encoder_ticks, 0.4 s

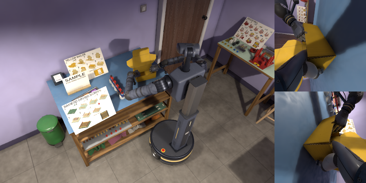R joints 65 37 -92 98 39 -37 -9, 577 -72 849, 52 -15 -84, 21 98 -4, 5, tips 15 36 124, 21 55 124, 4 56 124, -13 56 121, -28 57 109. L joints 42 40 -55 85 82 -40 -89, 615 142 847, 63 -8 -77, 12 99 0, 4, tips 12 -38 124, 19 -55 124, 3 -58 124, -13 -58 121, -28 -57 109. Torso joints 724. Base. Camera -803 984 2397, 58 -35 -74, -52 -85 0
2782,2470,1006,3163,2489,1632,1950,5,15,36,124,21,55,124,4,56,124,-13,56,121,-28,57,109,2523,2500,1425,3016,2983,1591,1038,4,12,-38,124,19,-55,124,3,-58,124,-13,-58,121,-28,-57,109,724,0,0,2048

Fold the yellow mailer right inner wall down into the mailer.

2704,2477,1047,3170,2313,1664,2005,0,15,47,120,21,53,123,4,55,123,-12,54,120,-28,57,109,2516,2495,1428,3005,2997,1602,1011,0,17,-73,106,20,-41,118,4,-55,123,-12,-53,120,-28,-55,109,723,0,0,2048
